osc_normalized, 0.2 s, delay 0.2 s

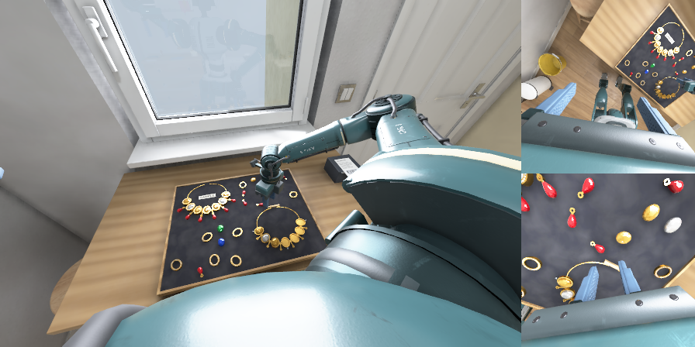R 390 -339 866, 0 0 -100, 27 -96 0, 37. L 388 150 1276, 0 0 -100, 0 -100 0, 110. Base. Head -39 44. Camera 93 -52 1404, 56 -46 -69, -63 -77 0

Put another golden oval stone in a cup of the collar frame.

[0.040, -0.028, -0.011, 0.000, 0.001, -0.027, 0.33, 0.000, 0.000, 0.000, 0.000, 0.000, 0.000, -1.00, 0.000, 0.000, 0.000, 0.000, 0.000]
